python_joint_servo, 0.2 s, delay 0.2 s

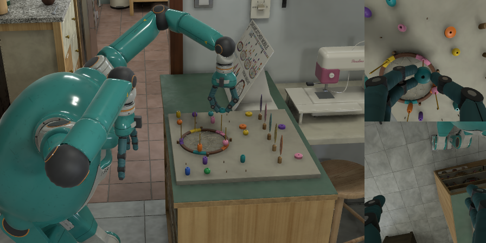R joints 123 98 -49 142 136 -102 -10, 262 -238 1055, 0 0 -100, 0 100 0, 126, tips 0 -75 146, 12 74 147, -12 74 147. L joints 143 80 -115 100 -65 78 27, 516 285 960, 1 -1 -100, 97 -23 1, 19, tips 0 17 145, 12 -20 147, -12 -19 147. Torso joints 391. Base. Camera 531 -1449 1826, -8 88 -47, 100 9 -1
right.servo_j([2.155, 1.713, -0.863, 2.470, 2.375, -1.773, -0.169])
right.gripper.move(0.126)
right.move_thumb(0.000, -0.075, 0.146)
right.move_index(0.012, 0.074, 0.147)
right.move_middle(-0.012, 0.074, 0.147)
left.servo_j([2.504, 1.394, -2.010, 1.740, -1.138, 1.364, 0.464])
left.gripper.move(0.019)
left.move_thumb(0.000, 0.017, 0.145)
left.move_index(0.012, -0.020, 0.147)
left.move_middle(-0.012, -0.019, 0.147)
torso.move(0.391)
base.move(0.000, 0.000, 0.000)

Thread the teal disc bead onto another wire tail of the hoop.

left.servo_j([2.492, 1.393, -2.012, 1.752, -1.147, 1.348, 0.472])
left.gripper.move(0.005)
left.move_thumb(0.000, 0.009, 0.143)
left.move_index(0.012, -0.014, 0.145)
left.move_middle(-0.012, -0.014, 0.145)
